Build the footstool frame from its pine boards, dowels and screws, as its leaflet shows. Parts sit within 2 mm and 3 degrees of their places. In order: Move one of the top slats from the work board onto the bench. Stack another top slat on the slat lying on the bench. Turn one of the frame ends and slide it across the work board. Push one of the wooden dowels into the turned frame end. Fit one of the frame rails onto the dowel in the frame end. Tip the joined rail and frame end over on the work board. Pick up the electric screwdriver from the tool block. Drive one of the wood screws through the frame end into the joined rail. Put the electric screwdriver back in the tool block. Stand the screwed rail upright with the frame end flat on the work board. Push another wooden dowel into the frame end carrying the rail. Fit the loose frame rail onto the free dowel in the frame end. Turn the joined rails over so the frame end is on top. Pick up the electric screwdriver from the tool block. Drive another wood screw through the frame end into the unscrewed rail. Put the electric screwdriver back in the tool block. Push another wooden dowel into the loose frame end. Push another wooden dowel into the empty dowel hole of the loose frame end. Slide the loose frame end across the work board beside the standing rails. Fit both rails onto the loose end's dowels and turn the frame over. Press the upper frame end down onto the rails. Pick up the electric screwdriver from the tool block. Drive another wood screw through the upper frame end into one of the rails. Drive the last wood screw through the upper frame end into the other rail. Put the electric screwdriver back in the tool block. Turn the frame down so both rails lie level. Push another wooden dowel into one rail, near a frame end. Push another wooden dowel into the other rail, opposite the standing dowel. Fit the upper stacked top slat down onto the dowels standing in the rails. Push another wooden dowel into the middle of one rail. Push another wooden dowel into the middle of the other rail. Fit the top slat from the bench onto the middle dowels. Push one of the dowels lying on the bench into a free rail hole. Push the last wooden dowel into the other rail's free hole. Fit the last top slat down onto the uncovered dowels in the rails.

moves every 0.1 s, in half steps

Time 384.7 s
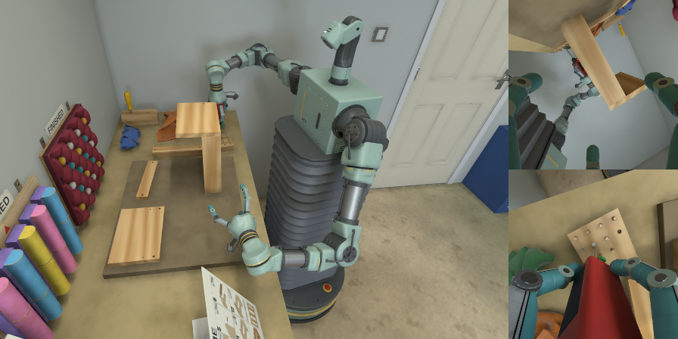C539 R468686580506600503442506418038t500477646i526515646m476513646e515620627 L494683427462504593407499462128t500572646i562464647m438463647e583692392

R504500499
R504500499
hold
hold
hold
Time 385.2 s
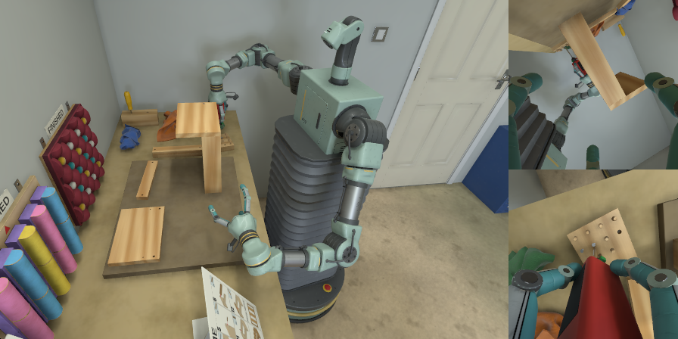C539 R468686580506600503442506418038t500477646i526515646m475513646e515620627 L494683426462503593407499462128t500572646i562464647m438463647e583692392

hold
hold
R504498499
hold
hold
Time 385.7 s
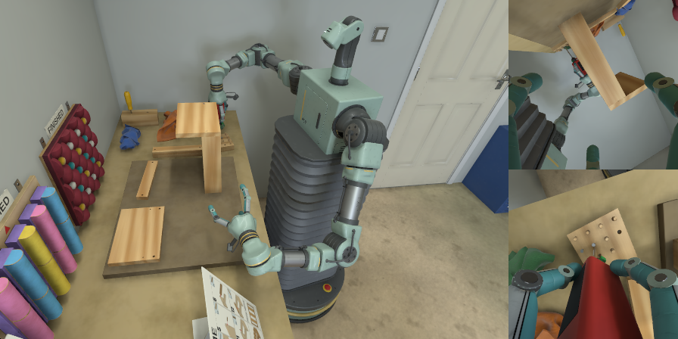C539 R468686580506600503442506418038t500477646i526515646m475513646e515620627 L494683427462503593407499462128t500572646i562464647m438463647e583692392

R502496499
hold
hold
hold
R503494500
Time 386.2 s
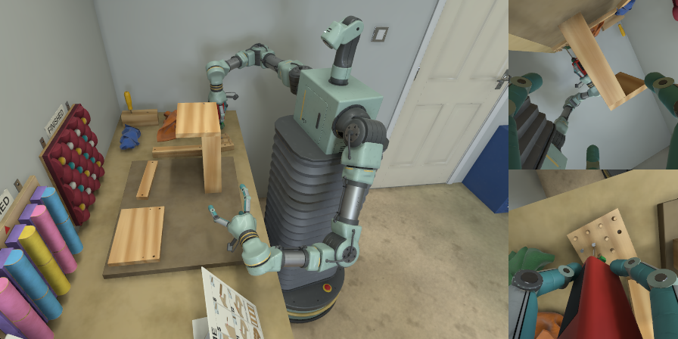C539 R468686580506600503442506418038t500477646i526515646m475513646e515620627 L494683427462504593407499462128t500572646i562464647m438463647e583692392

R503492500
R504492499
hold
hold
R506494498
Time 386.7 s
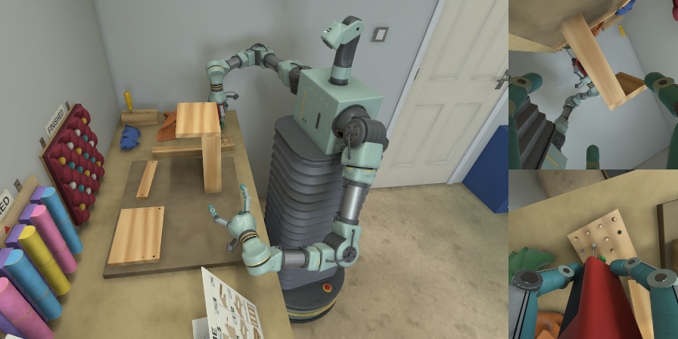C539 R468686580506600503442506418038t500477646i526515646m476513646e515620627 L494683427462504593407499462128t500572646i562464647m438463647e583692392

hold
hold
hold
hold
hold
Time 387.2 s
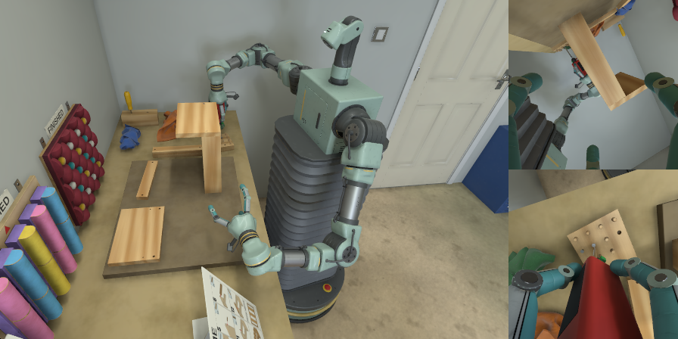C539 R468685580506600503442506418038t500477646i526515646m475513646e516620627 L494683427462504593407499462128t500572646i562464647m438463647e583692392

hold
R504498499
R503500500
hold
R502500499
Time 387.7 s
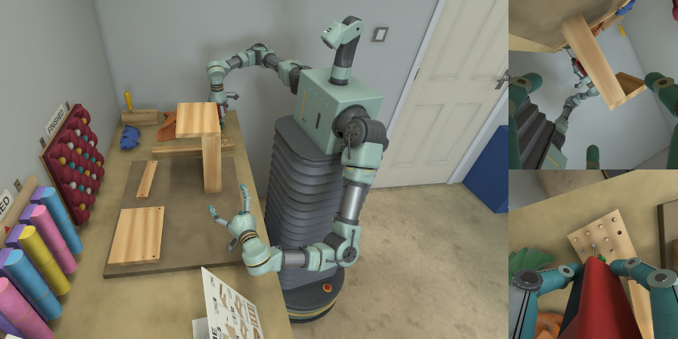C539 R468686580506600503442506418038t500477646i526515646m476513646e516620627 L494683427462504593407499462128t500572646i562464647m438463647e583692392

hold
hold
hold
R503498500
hold
